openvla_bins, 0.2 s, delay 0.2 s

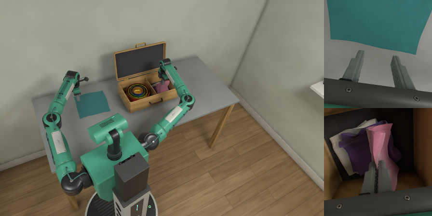R 5 -207 2023, -11 65 75, 48 70 -53, 3. L -634 -82 1825, -10 65 75, 42 71 -56, 47. Base. Camera 2293, 11 -66 -75

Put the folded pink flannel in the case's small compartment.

123 128 138 128 128 128 4 128 128 128 128 128 128 108 128 128 128
